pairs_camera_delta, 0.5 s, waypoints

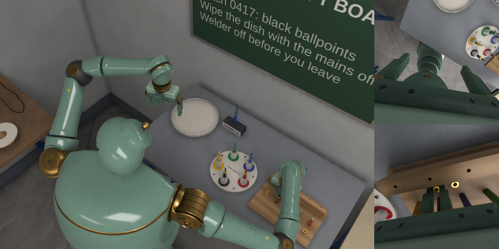R 391 297 1388, 2 60 80, 75 51 -41, 12. L -84 -61 1270, 3 61 79, 93 27 -24, 110. Base. Camera 2166, -3 -61 -79

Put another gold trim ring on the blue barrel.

R: position x=-21 y=-49 z=-23 rotation rx=+0.0 ry=+0.0 rz=-0.1 grip=-12 | L: position x=+0 y=+0 z=+0 | base forward=+0 left=+0 turn_left=+0.0
